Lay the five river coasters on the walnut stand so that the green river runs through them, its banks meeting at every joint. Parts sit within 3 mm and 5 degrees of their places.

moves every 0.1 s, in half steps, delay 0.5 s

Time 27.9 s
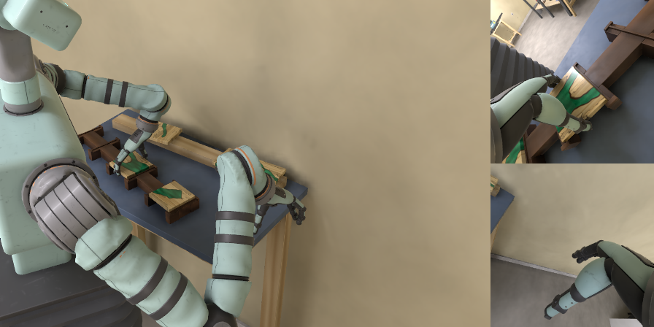C536 R523708483500600500590500544081t513490603i518589604m503590605e493709414 L431762607515598512572481566081t516484607i518385586m503387589e375695602

L496472499500488500500t497518495i500501501
L497470503500478500500t496530490i500502502m500502500
L500466515500464500500t497533488i500503503m500502501e492484506
L503464526500454500500t499526488
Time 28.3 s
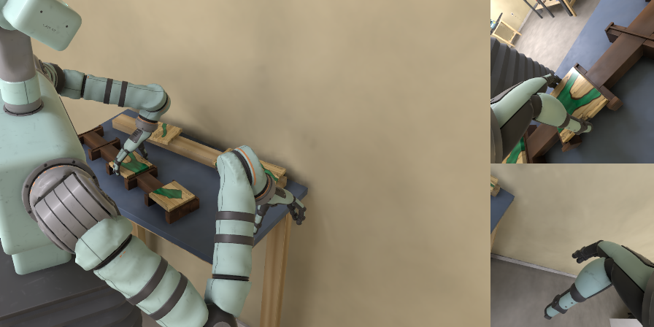C536 R523708483499600500590500544081t513490603i518589604m503590605e493709414 L430761607515598512572481567081t516486607i518386586m503386589e375694602

L506470537500448500500t500516491i500502502
L508476546500442500500t501509493
L511482551500440500500t500505496
L511488551500442500500
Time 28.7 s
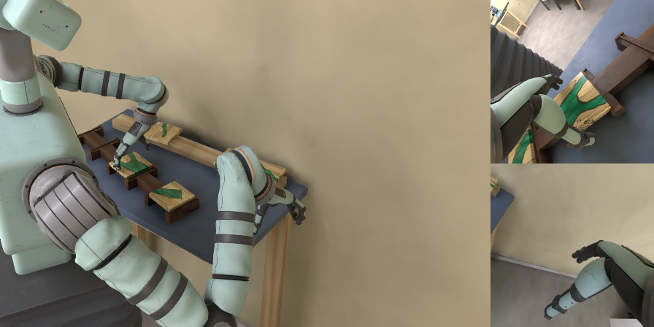C536 R523708483500600500590500544081t513490603i518589604m503590605e493709414 L430755608513598515563480575081t514507601i518387587m503388589e373690604

L511492551500442500500
L511494551500440500500
L509496548500440500500
L510496546501442498500
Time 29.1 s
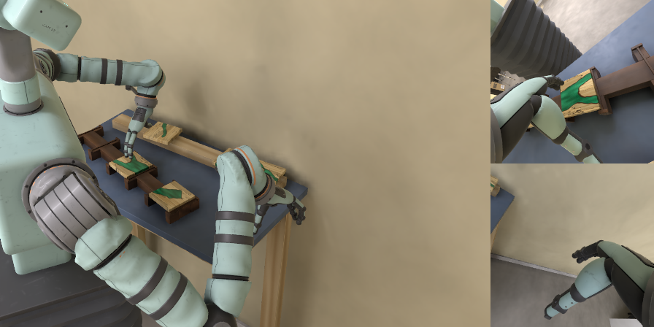C536 R523708483500600500590500544081t513490603i518589604m503590605e493709414 L431750617506598518527481594081t513529591i518390589m503389590e372686606

L512496545502442499500
L513496543502442501500
L513498543500442500500
L513498543501442498500
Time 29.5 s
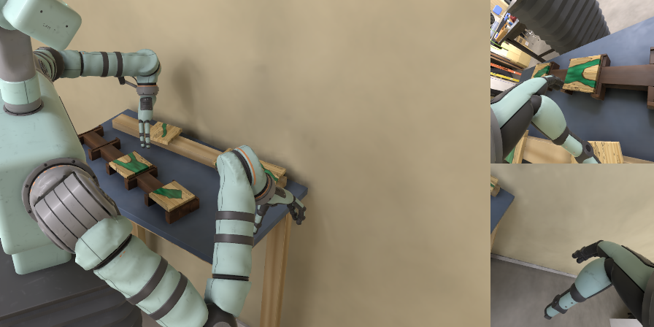C536 R523708483500600500590500544081t513490603i518589604m503590605e493709414 L433749629497598518482482597081t513531589i518390590m503389590e374685606

L512500539502444499500
L512502532502450501500
L508504523500462500500
L506506514501472498500
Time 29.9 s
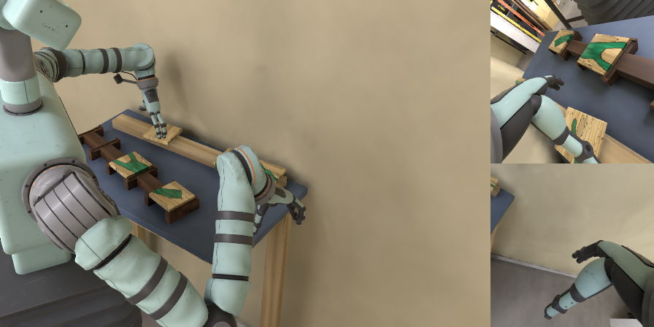C536 R523708483500600500590500544081t513490603i518589604m503590605e493709414 L436749639490598514442482579081t513531589i518390590m503389590e377685607

L502512507502486499500
L500518500502496501500
L499512498
hold
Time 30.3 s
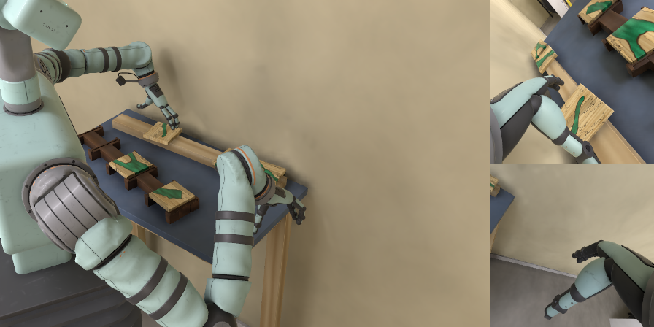C536 R523708483500600500590500544081t513490603i518589604m503590605e493709414 L439750648485598509415482550081t513531589i518390590m503389590e379686607

hold
hold
L499508496
L500520494
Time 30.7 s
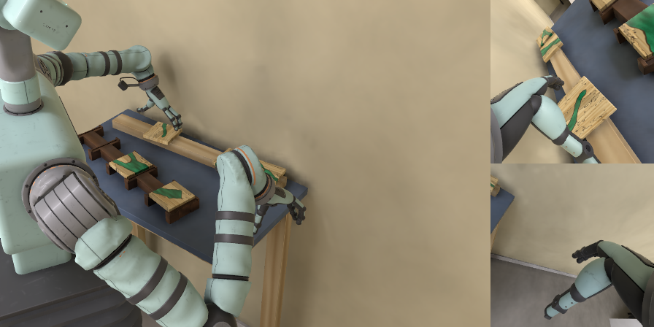C536 R523708483500600500590500544081t513490603i518589604m503590605e493709414 L439754650484598507411482541081t513531589i518390590m503389590e380688606

L501524496
L501522496499500498500
L499516498
L499510498
L499502498
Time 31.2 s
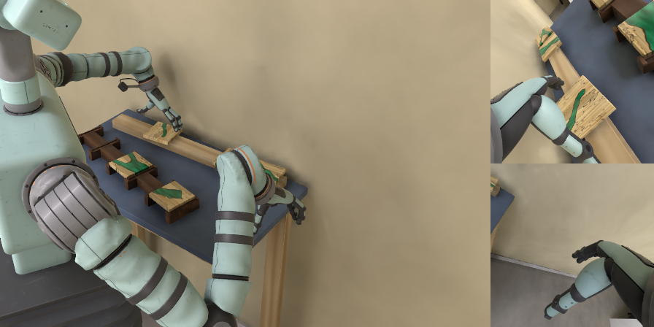C536 R523708483500600500590500544081t513490603i518589604m503590605e493709414 L439755649484598508411482542081t513531589i518390590m503389590e381689606

hold
hold
Lt502497504
Lt503492507
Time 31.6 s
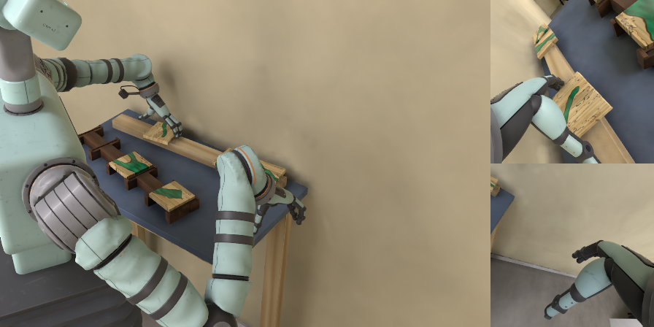C536 R523708483499600500590500544081t513490603i518589604m503590605e493709414 L440761649485599507411484542081t513531589i518390590m503389590e383691604

Lt503492507
Lt503493505
Lt501489506
Lt498489506
Lt499488505
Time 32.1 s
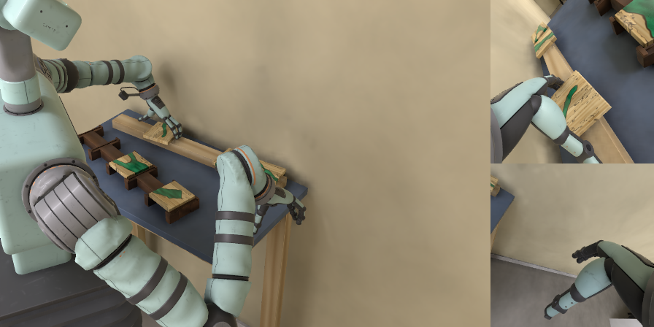C536 R523708483500600500590500544081t513490603i518589604m503590605e493709414 L439762649485599507411484542081t514529591i518390590m503389590e384692604

Lt499488505
Lt499488504
Lt499488503
Lt496487502
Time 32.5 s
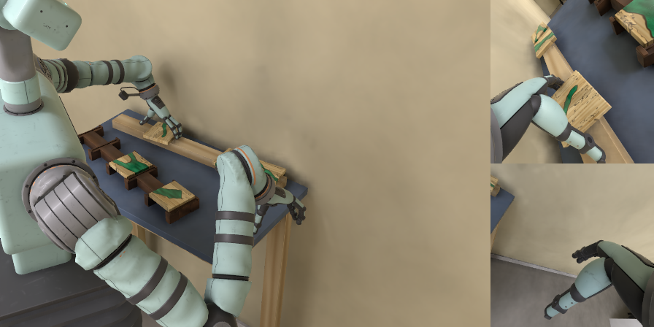C536 R523708483500600500590500544081t513490603i518589604m503590605e493709414 L439762649485599507411484542081t516518599i518390590m503389590e384692604

Lt497487502
Lt500487501
Lt501487501
Lt501487500
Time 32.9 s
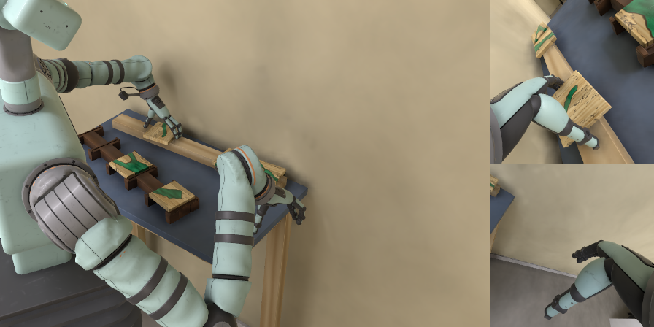C536 R523708483500600500590500544081t513490603i518589604m503590605e493709414 L439762649485599507411484542081t514504605i518390590m503389590e384692604

Lt503488500
Lt503488500
Lt503488500
Lt502487499
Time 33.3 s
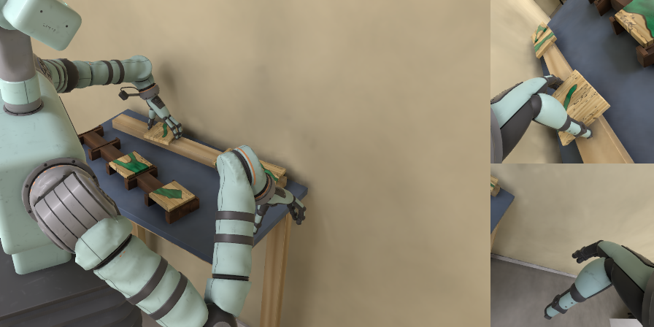C536 R523708483500600500590500544081t513490603i518589604m503590605e493709414 L439762649485599507411484542081t512490607i518389589m503389590e384692604

L499496498t499487499
L499490498
L499482498
L499472498
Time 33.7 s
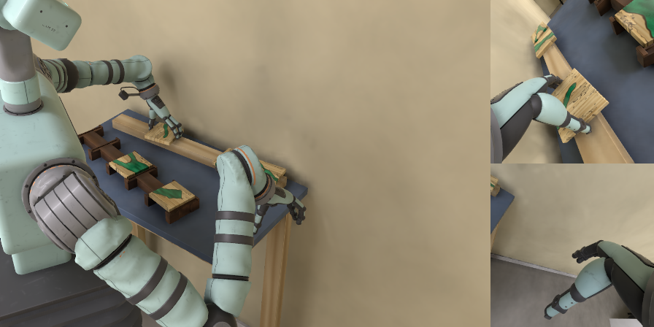C536 R523708483500600500590500544081t513490603i518589604m503590605e493709414 L439761649485599507411483542081t513486608i518387588m503387589e384692604

L499468496
L495472495
L489478495
L491486495
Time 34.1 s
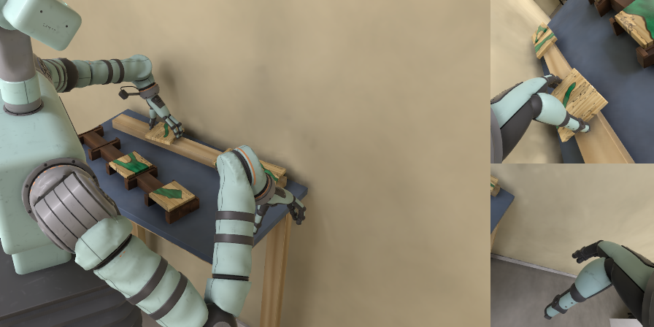C536 R523708483499600500590500544081t513490603i518589604m503590605e493709414 L439760649485599507411483542081t512483607i518386587m503386589e383692604

hold
hold
hold
L492492498500510500500
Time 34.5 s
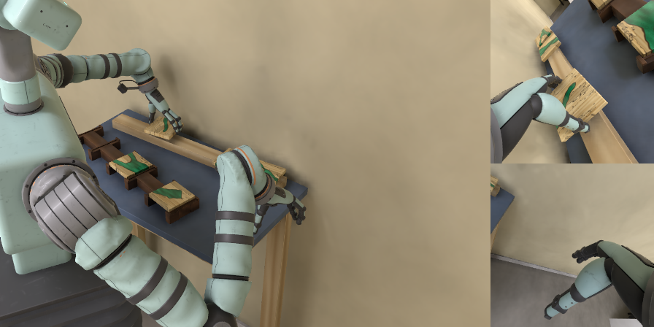C536 R523708483500600500590500544081t513490603i518589604m503590605e493709414 L439755649485599507411483542081t512483607i518386587m503386589e380689605

L484488498500520500500
L474488497500532500500
L466490497500542500500
L460492495499550502500
L456492494499556502500
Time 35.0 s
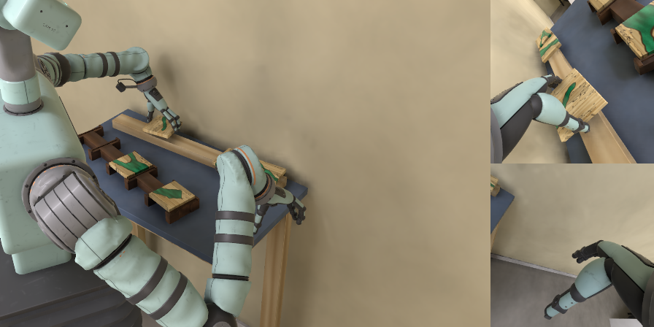C536 R523708483499600500590500544081t513490603i518589604m503590605e493709414 L438754649485599507411484543081t512483607i518386587m503386589e379688606

L454494493499560502500
L452496493501560502500
L455496491499560502500
L455496491499558502500
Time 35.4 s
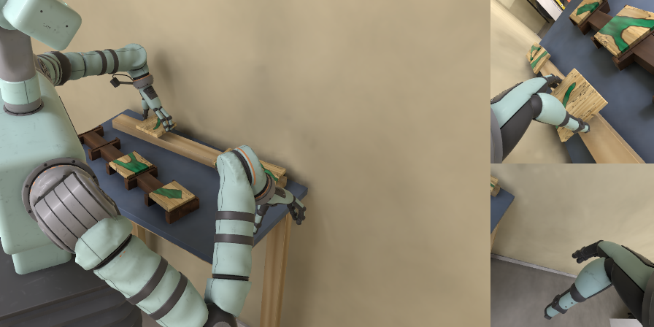C536 R523708483500600500590500544081t513490603i518589604m503590605e493709414 L433753649487599510423484561081t512483607i518386587m503386589e379688606

L455496489500558500500
L455494489500560500500
L454494487501560502500
L454496485501558502500
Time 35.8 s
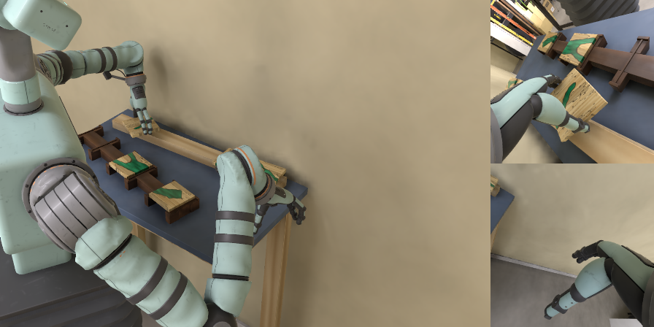C536 R523708483499600500590500544081t513490603i518589604m503590605e493709414 L423753648492598515457483589081t512483607i518386587m503386589e380687606

L454498485499558502500
L454500485499558502500
L459500484500554500500
L461500485500550500500
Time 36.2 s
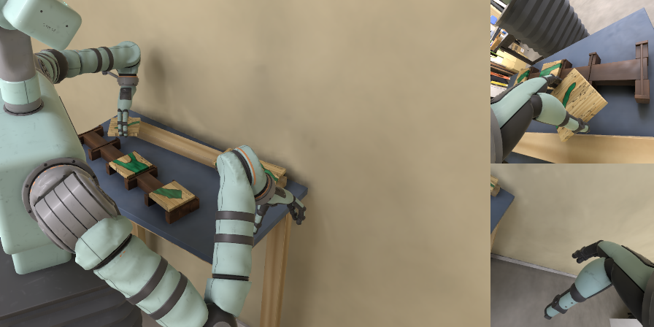C536 R523708483499600500590500544081t513490603i518589604m503590605e493709414 L414752647500598517500483598081t512483607i518386587m503386589e376686606

L468504487500540500500
L478508490499530502500
L490514493499516502500
L497516495500506500500
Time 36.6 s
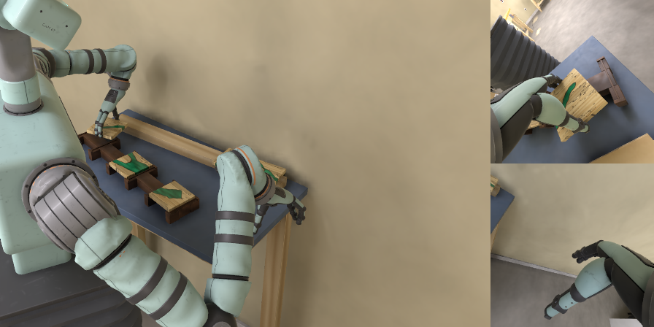C536 R523708483499600500590500544081t513490603i518589604m503590605e493709414 L404753644506598517544482588081t512483607i518386587m503386589e368685605

L501510496
hold
L499496498
hold
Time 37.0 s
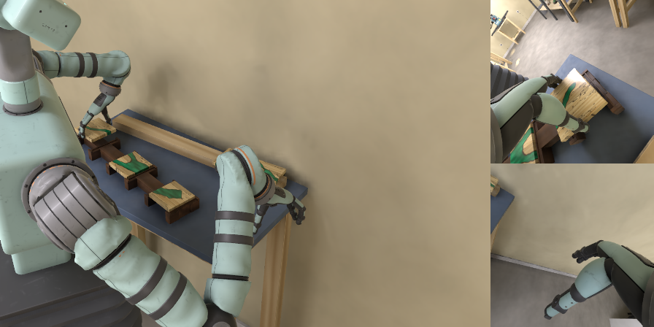C536 R523708483500600500590500544081t513490603i518589604m503590605e493709414 L397755642511598514569483570081t512483607i518386587m503386589e361685603

hold
L499498498502500501500
L500502500
L500506500502500501500
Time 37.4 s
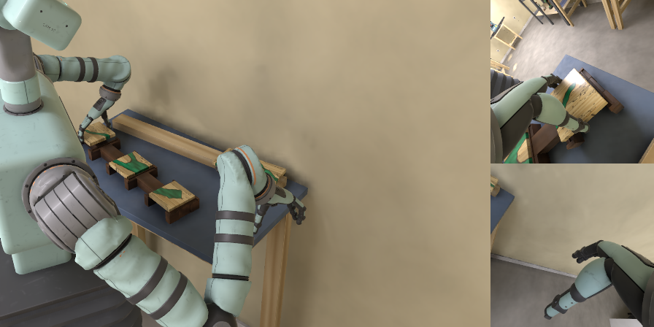C536 R523708483499600500590500544081t513490603i518589604m503590605e493709414 L397758642511598513571483568081t512483607i518386587m503386589e362687603

L501508498
L499508496
L499508496
hold
hold
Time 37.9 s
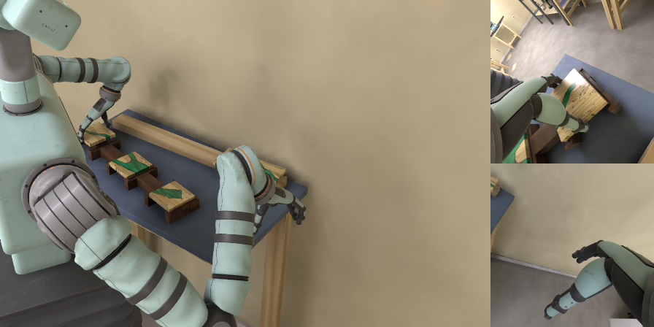C536 R523708483500600500590500544081t513490603i518589604m503590605e493709414 L397759642511598514571482568081t512483607i518386587m503386589e362687603

L499496498
hold
Lt504492500i500503502m500502501
Lt501497500i500501501m500501501
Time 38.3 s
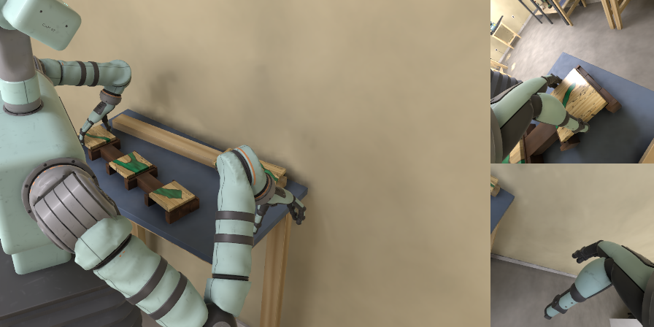C536 R523708483500600500590500544081t513490603i518589604m503590605e493709414 L397761642511598514571482568081t512483607i518386587m503386589e363689602

Lt499500500i500500501m500500501
L497494497t499501500i500500501m500501500
L497492497t500502500i500501500m500501500
L497484495t500502500i500501500
L497474495t500505499
L497462495t500504497i500502502m500502502
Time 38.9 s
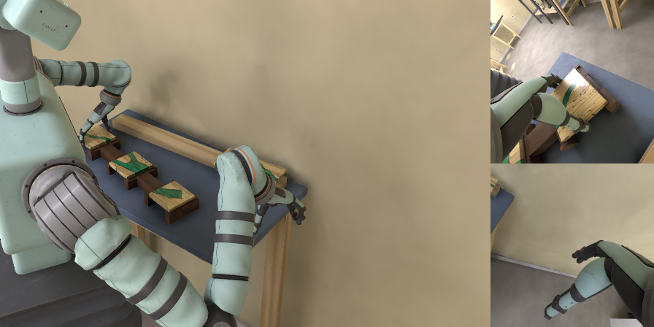C536 R523708483500600500590500544081t513490603i518589604m503590605e493709414 L397761642511598514571482568081t513484607i518385586m503385589e363689602

L497450497t501507497i500503503
L501446498t500515497m500502501
L502448499t500522497
L502458501t499526493i500501500m500501500
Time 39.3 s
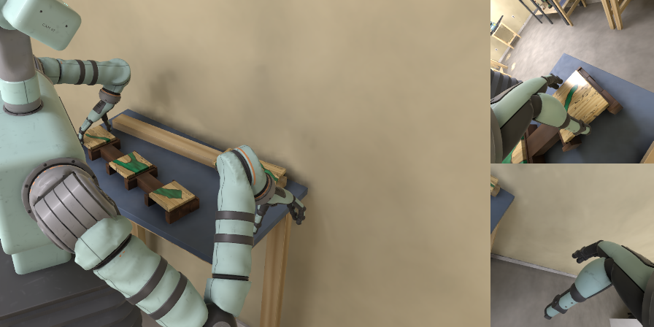C536 R523708483500600500590500544081t513490603i518589604m503590605e493709414 L397759641511598515571482568081t512487607i518386587m503386589e362688602

L500470500t500527487
L500482500t501521487m500501501
hold
Lt500505495
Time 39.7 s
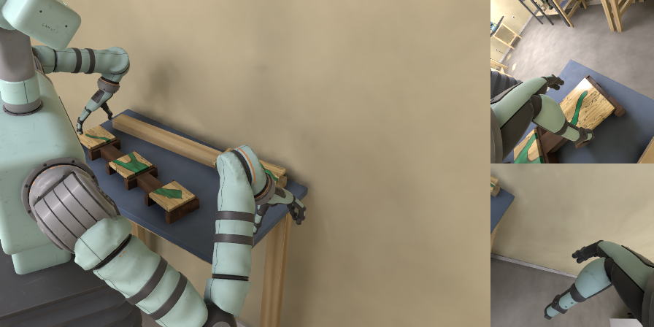C536 R523708483500600500590500544081t513490603i518589604m503590605e493709414 L397749641511598515571482568081t513498604i518389589m503388590e359681604

hold
B501499500
B504491500
B510478501
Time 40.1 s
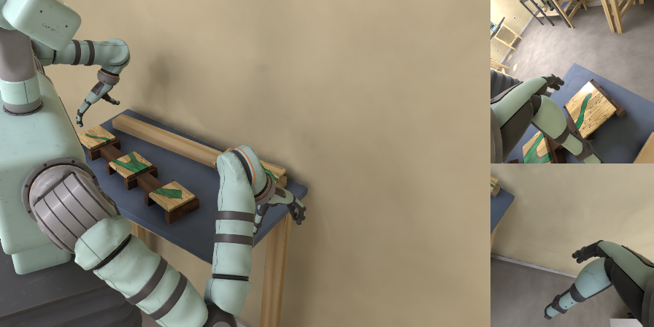C536 R523708483500600500590500544081t513490603i518589604m503590605e493709414 L397744642511598514571482568081t513528592i518390589m503389591e358676605

B516466501
B518462501
B516467500
B510480500
hold
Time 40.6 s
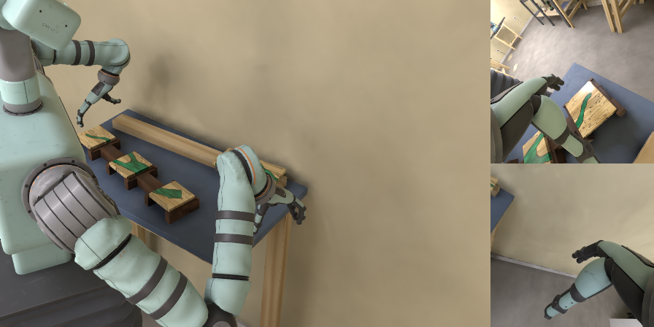C536 R523707483500600500590500544081t513490603i518589604m503590605e494709413 L398745641511598514571482568081t513531589i518390589m503390591e360676604

hold
hold
hold
hold
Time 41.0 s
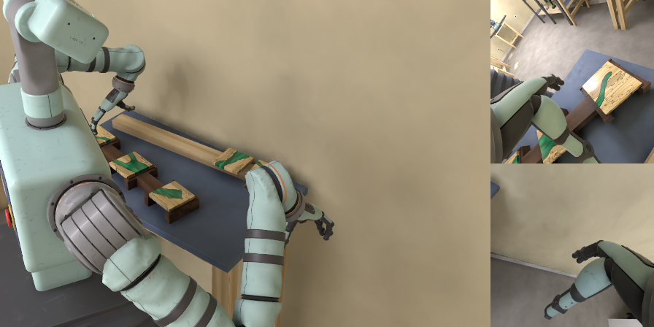C536 R539708470499600501590501544081t513490603i518589604m503590605e507709403 L412743629510598515571482568081t513531589i518390589m503390591e372676594

hold
hold
hold
hold
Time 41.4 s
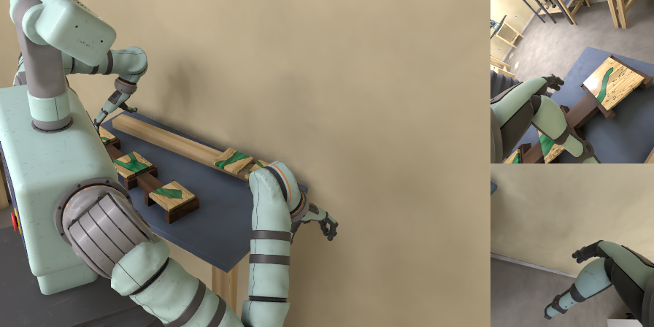C536 R537707472500600500589500545081t513490603i518589604m503590605e509709403 L411745631511598514571482568081t513531589i518390589m503390591e373677592

hold
L507498498500490500500
L523496494500480500500
L538496490500468500500
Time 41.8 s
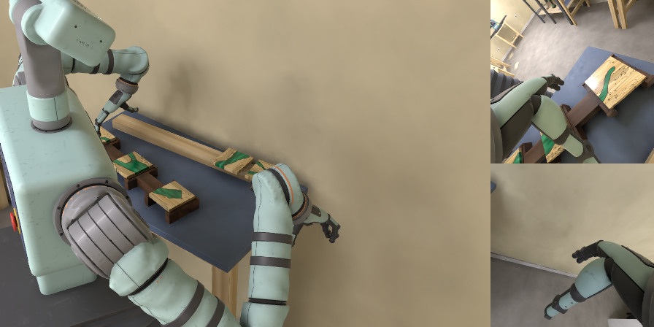C536 R540708470499600500590501544081t513490603i518589604m503590605e508709402 L413744629511598515571482568081t513531589i518390589m503390591e374676593

L547500488500456500500
L553502488500446500500
L557502489501440498500
L560500486501438498500
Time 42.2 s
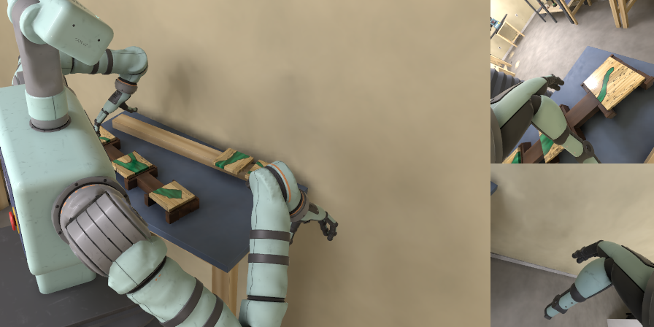C536 R538708471500600500590500545081t513490603i518589604m503590605e509709402 L413744630510598515567482572081t513531589i518390589m503390591e376677593

L559500483501438498500
L559500481499440498500
L559500481498440499500
L562500480500438500500
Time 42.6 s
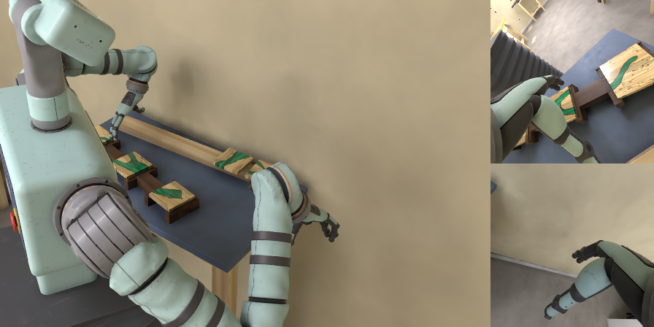C536 R539708471499600500590501544081t513490603i518589604m503590605e509709402 L423745628505598517543483589081t513531589i518390589m503390591e381679594

L560502479501438498500
L560500479501438498500
L561500476501438498500
L561502476502440499500
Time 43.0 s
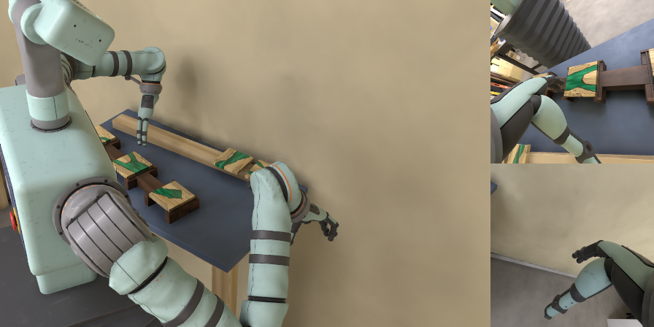C536 R539708471500600500590500544081t513490603i518589604m503590605e509709402 L436746625497598517498483598081t513531589i518390589m503390591e387681595

L561502476502440499500
L563500474501438498500
L564500472501438498500
L566502471502438499500
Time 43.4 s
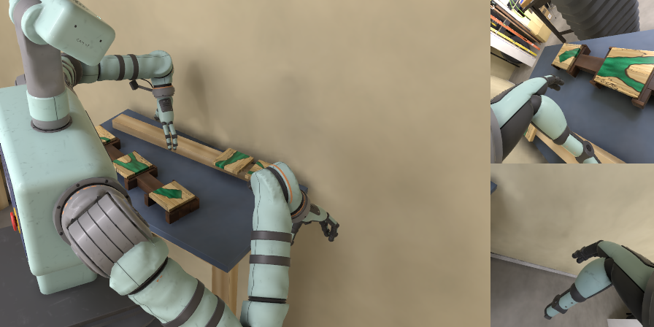C536 R539708471499600500590500544081t513490603i518589604m503590605e509709402 L449747621489598514453483586081t513531589i518390589m503390591e389683595

L566502471502438499500
L568500471502438499500
L569500469502438499500
L571500470502438499500
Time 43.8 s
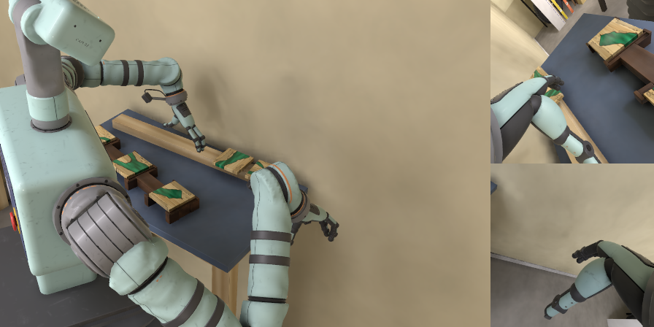C536 R539708471500600500590500544081t513490603i518589604m503590605e509709402 L463748616484598508418482555081t513531589i518390589m503390591e391685594

L573502471502438499500e553528488
L572502473502438499500
L574500473502438499500
L574500473502438501500
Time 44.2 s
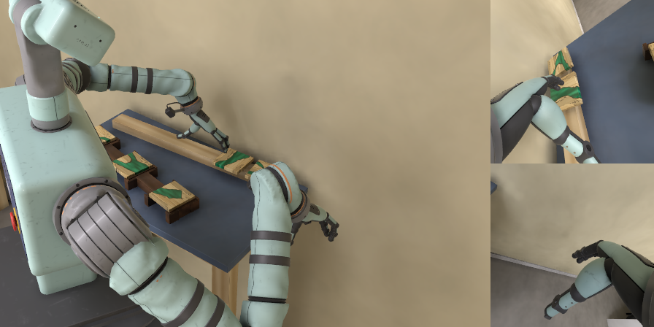C536 R539708471500600500590500544081t513490603i518589604m503590605e509709402 L478749610482598500402482511081t513531589i518390589m503390591e396687594

L575500471502438501500
L574502475502442501500
L569500478502446501500
L553500482502456501500
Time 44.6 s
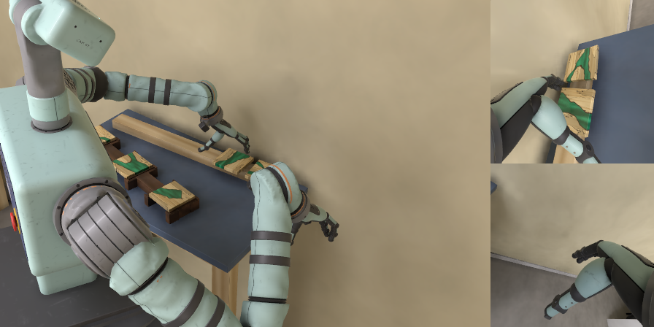C536 R539708471500600500590500544081t513490603i518589604m503590605e509709402 L495750604484598492408482465081t513531589i518390589m503390591e407691592

L537502487504468501500
L519510493502482501500
L505516497
L499512498
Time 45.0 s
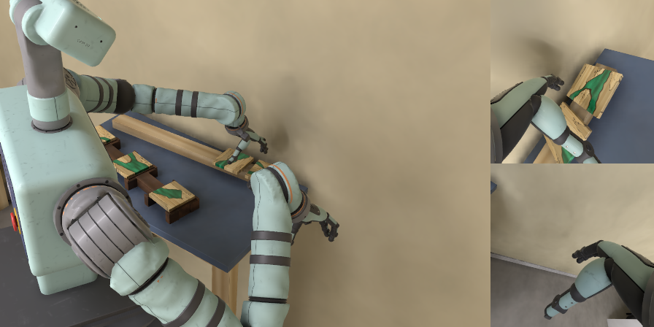C536 R539708471500600500590500544081t513490603i518589604m503590605e509709402 L512751599489598486433482428081t513531589i518390589m503390591e426696585

hold
hold
hold
L499510498
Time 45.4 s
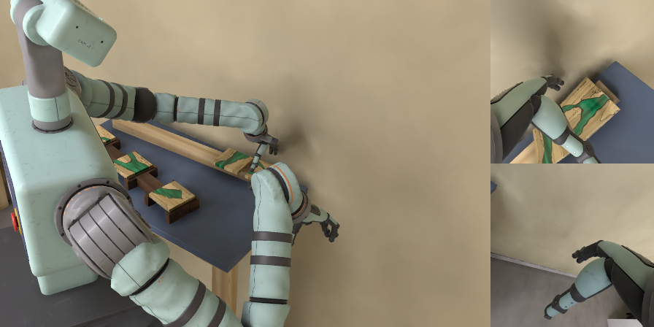C536 R539708471499600500590500544081t513490603i518589604m503590605e509709402 L521753596492598484454482413081t513531589i518390589m503390591e439697578

L501522496502500499500
L499526496
L499524498
L499518498500500500500
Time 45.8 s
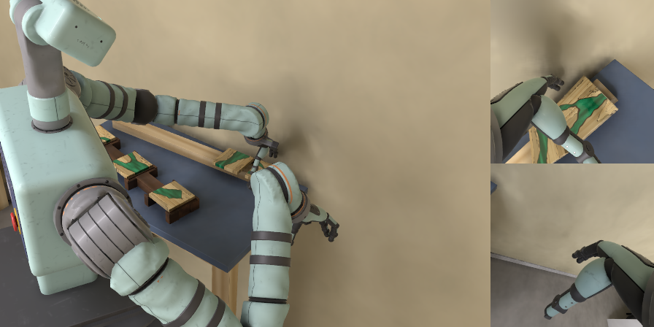C536 R539708471500600500590500544081t513490603i518589604m503590605e509709402 L521754596492598484454482413081t513531589i518390589m503390591e439697577

L498512499
hold
hold
hold
